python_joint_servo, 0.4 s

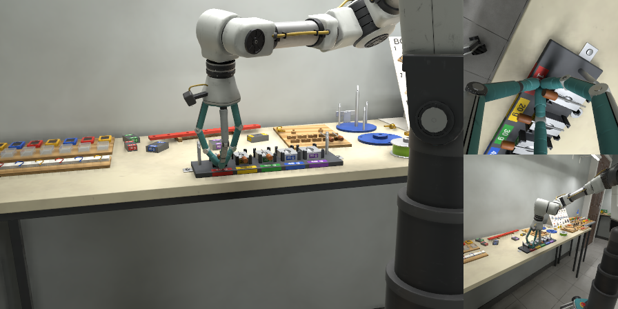R joints 56 35 -84 116 48 -96 120, 505 -108 30, 16 -14 -98, 74 -64 21, 2, tips 0 -8 200, 6 3 199, -6 3 199. Torso joints 419. Base. Camera -183 697 342, 61 -75 -27, -78 -63 -3
arm.servo_j([0.979, 0.615, -1.461, 2.026, 0.839, -1.671, 2.087])
arm.gripper.move(0.002)
arm.move_thumb(0.000, -0.008, 0.200)
arm.move_index(0.006, 0.003, 0.199)
arm.move_middle(-0.006, 0.003, 0.199)
torso.move(0.419)
base.move(0.000, 0.000, 0.000)

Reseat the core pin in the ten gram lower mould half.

arm.servo_j([0.982, 0.615, -1.458, 2.034, 0.844, -1.679, 2.091])
arm.gripper.move(0.001)
arm.move_thumb(0.000, -0.008, 0.199)
